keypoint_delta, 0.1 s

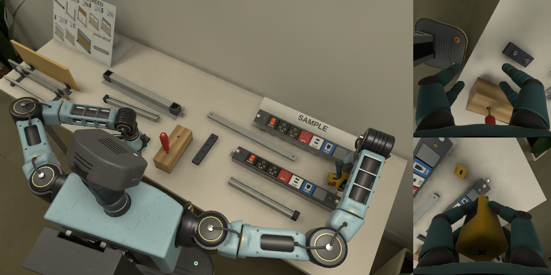R 422 953 447, -1 100 0, 29 0 -96, 18, tips 19 -18 129, 19 17 130, -19 16 130, -19 -18 130. L -301 1092 637, -1 100 0, 3 0 100, 66, tips 19 41 131, 19 -41 131, -19 -41 131, -19 41 131. Base. Camera 1902, -3 84 54, 100 3 0

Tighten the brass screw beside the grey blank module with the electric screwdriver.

R500504500505500486496499515t499533481i502452458m502452457r502548455 L500500500500500495500500504i500500500m500500500 B500500500
